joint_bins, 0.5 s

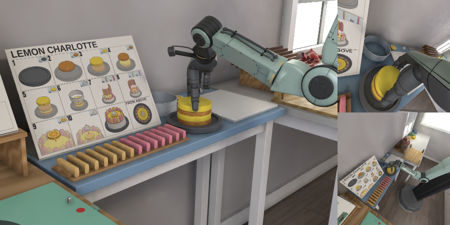R joints 33 9 103 -30 -90 51, 459 -356 82, 0 0 -100, 0 -100 0, 101, tips 20 -7 149, 31 113 150, 8 113 150, -14 51 68. Torso joints 723. Base. Camera 548 978 486, -1 -95 -32, -100 0 2

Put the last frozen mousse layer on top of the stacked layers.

128 128 127 128 129 129 235 128 119 126 128 134 127 128 134 128 128 128 128 128 128 128 128
